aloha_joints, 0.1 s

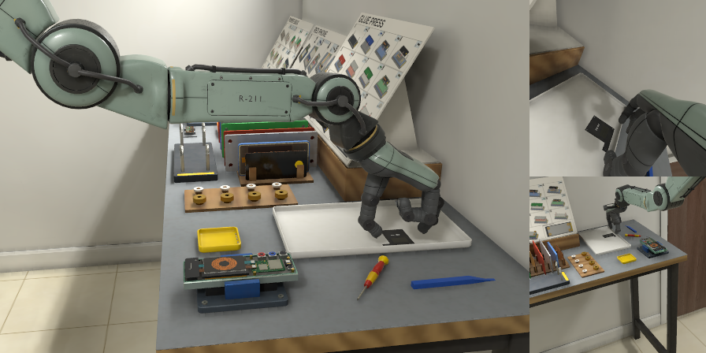R joints 17 39 47 -7 -47 10, 804 -223 35, 3 -2 -100, 91 -42 3, 38, tips 20 17 141, 20 96 141, 8 52 90, -14 49 80. Torso joints 746. Base. Camera 201 -787 425, 49 80 -35, 85 -52 0
[0.300, 0.689, 0.813, -0.116, -0.829, 0.181, 0.33, 0.020, 0.017, 0.141, 0.020, 0.096, 0.141, 0.008, 0.052, 0.090, -0.014, 0.049, 0.080, 0.746, 0.000, 0.000, 0.000]

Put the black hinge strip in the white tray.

[0.294, 0.603, 1.015, -0.168, -0.969, 0.284, 0.22, 0.022, 0.027, 0.129, 0.022, 0.086, 0.130, 0.007, 0.052, 0.090, -0.014, 0.049, 0.080, 0.746, 0.000, 0.000, 0.000]
